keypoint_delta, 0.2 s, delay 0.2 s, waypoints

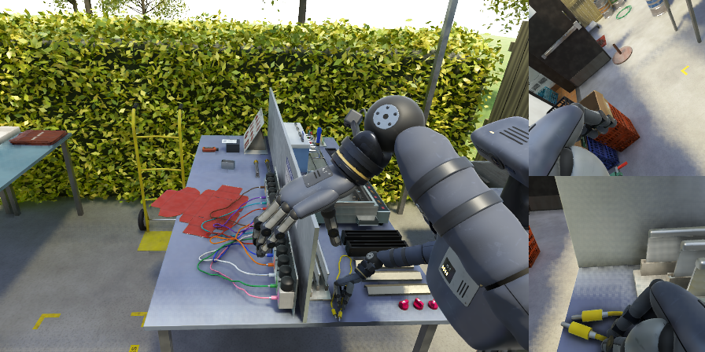R 350 1067 996, -15 79 -60, -96 2 27, 0, tips 16 39 126, 16 54 126, 7 43 65, -10 40 58, -21 40 53. L 66 328 435, 0 100 0, 100 0 6, 96, tips 15 12 123, 21 -106 124, 4 -106 125, -13 -107 122, -28 -104 102. Base. Camera 1081, 2 45 89, 100 -4 0

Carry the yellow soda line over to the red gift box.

R527499519523501499522501493t501525491i504478491m500502497r500501498l500501499 L501500500 B500500500
